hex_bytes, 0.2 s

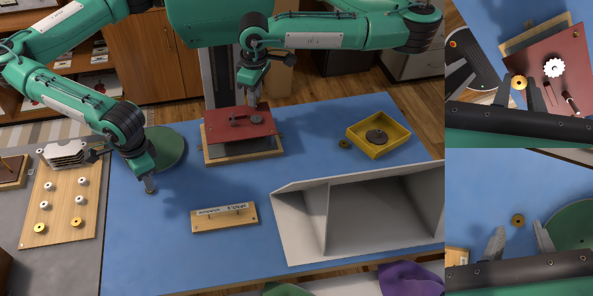R -246 730 537, -1 100 1, -54 -2 84, 44. L 43 674 756, 1 100 0, -46 0 -89, 24. Base. Camera 784, -5 76 65, 100 7 0

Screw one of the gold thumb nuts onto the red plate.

8008008008008008009A37F980484A800800800FFF800800800
